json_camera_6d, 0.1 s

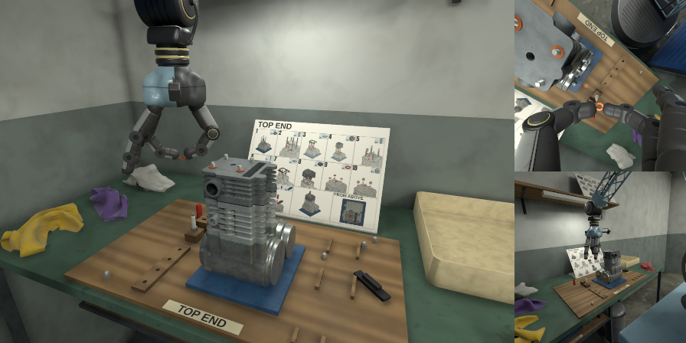R -155 -29 590, -1 93 35, -98 6 -19, 8, tips 0 -18 158, 30 97 175, 0 14 160, -30 96 176. Base. Camera 442, -1 -94 -35
{"arm": {"position": [-0.155, -0.029, 0.590], "rotation": [0.198, 0.349, -0.916, -0.980, 0.062, -0.188], "gripper": 0.008, "thumb": [0.000, -0.018, 0.158], "index": [0.030, 0.097, 0.175], "middle": [0.000, 0.014, 0.160], "ring": [-0.030, 0.096, 0.176]}, "base": [0.000, 0.000, 0.000]}

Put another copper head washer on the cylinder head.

{"arm": {"position": [-0.093, -0.052, 0.561], "rotation": [0.042, 0.350, -0.936, -0.999, 0.011, -0.041], "gripper": 0.000, "thumb": [0.000, -0.014, 0.155], "index": [0.030, 0.095, 0.177], "middle": [0.000, 0.006, 0.156], "ring": [-0.030, 0.094, 0.176]}, "base": [0.000, 0.000, 0.000]}
